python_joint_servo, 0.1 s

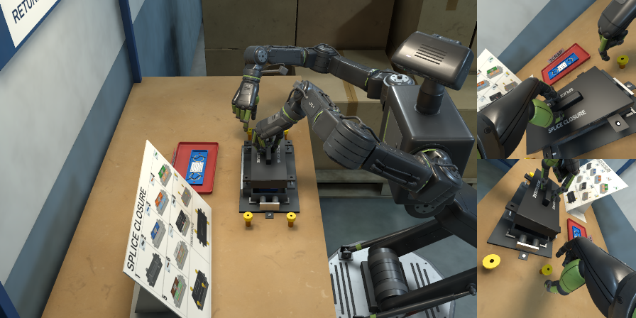R joints 88 50 -71 86 108 -77 -35, 521 -204 71, 0 0 -100, 33 94 0, 38, tips 15 11 124, 15 83 125, 7 44 74, -10 40 66, -21 39 60. L joints 126 18 -105 107 85 -75 90, 462 -1 115, 1 0 -100, -100 0 -1, 11, tips 15 -34 124, 24 -59 125, 6 -60 125, -10 -42 56, -22 -42 51. Torso joints 241. Base. Camera 491 1135 996, 4 -78 -63, -100 -3 -2
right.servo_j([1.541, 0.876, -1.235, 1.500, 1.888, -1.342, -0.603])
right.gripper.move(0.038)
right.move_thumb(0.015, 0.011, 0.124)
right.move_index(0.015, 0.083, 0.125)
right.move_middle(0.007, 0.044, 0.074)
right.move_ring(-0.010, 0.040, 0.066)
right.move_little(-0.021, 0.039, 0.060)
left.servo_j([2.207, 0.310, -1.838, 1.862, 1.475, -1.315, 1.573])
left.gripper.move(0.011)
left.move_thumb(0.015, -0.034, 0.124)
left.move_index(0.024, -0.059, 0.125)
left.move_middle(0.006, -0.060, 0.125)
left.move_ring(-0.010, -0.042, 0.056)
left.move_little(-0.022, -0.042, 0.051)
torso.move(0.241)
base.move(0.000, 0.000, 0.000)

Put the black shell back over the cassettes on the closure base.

right.move_thumb(0.015, 0.010, 0.124)
right.move_index(0.015, 0.082, 0.125)
left.servo_j([2.197, 0.298, -1.849, 1.872, 1.454, -1.317, 1.602])
left.gripper.move(0.000)
left.move_thumb(0.016, -0.050, 0.119)
left.move_index(0.023, -0.050, 0.122)
left.move_middle(0.005, -0.051, 0.121)
left.move_ring(-0.011, -0.042, 0.056)
left.move_little(-0.021, -0.041, 0.052)
